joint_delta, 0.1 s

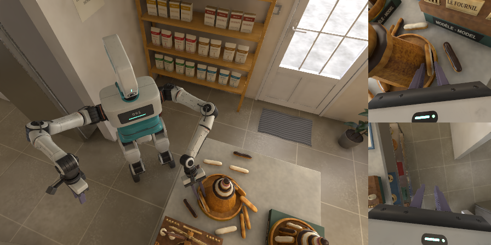R joints 140 43 -122 81 -72 101 88, 503 -364 314, 13 -22 -97, -87 -50 0, 32. L joints 103 29 -119 88 -114 58 69, 646 192 47, 54 11 -83, 0 -99 -13, 30. Torso joints 375. Base. Camera 931 -24 1276, -53 22 -82, 39 92 -1

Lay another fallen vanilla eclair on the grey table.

L500500500500500500500498
